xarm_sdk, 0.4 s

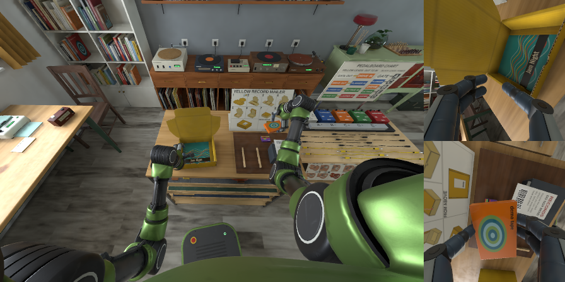R 621 -509 181, 2 2 -100, -99 -11 -2, 63, tips 0 -39 144, 12 42 146, -12 42 146. L 533 73 181, 78 -15 -61, -62 -14 -77, 25, tips 0 22 145, 12 -21 146, -12 -20 147. Base. Head -10 54. Camera 107 -15 833, 58 -10 -81, -17 -99 0
right.set_servo_cartesian([621.5, -508.6, 181.1, -179.0, 0.8, -83.6])
right.set_gripper_position(427)
right.move_thumb(0.0, -38.9, 144.4)
right.move_index(11.5, 41.6, 146.3)
right.move_middle(-11.5, 41.6, 146.5)
left.set_servo_cartesian([533.3, 73.5, 180.7, -128.2, -11.7, -91.7])
left.set_gripper_position(170)
left.move_thumb(0.0, 21.8, 145.5)
left.move_index(11.5, -20.6, 146.3)
left.move_middle(-11.5, -20.4, 146.7)
base.move(0.0, 0.0, 0.0)
head.move(-9.9, 53.9)

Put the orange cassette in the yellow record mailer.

right.set_servo_cartesian([596.5, -385.2, 208.3, -180.0, 1.3, -69.5])
right.set_gripper_position(327)
right.move_thumb(0.0, -6.2, 135.4)
right.move_index(11.5, 12.7, 140.3)
right.move_middle(-11.5, 12.7, 140.5)
left.set_servo_cartesian([554.6, 125.7, 176.5, -140.4, -26.8, -61.1])
left.set_gripper_position(168)
left.move_thumb(0.0, 21.7, 145.5)
left.move_index(11.5, -21.3, 146.2)
left.move_middle(-11.5, -20.1, 146.8)
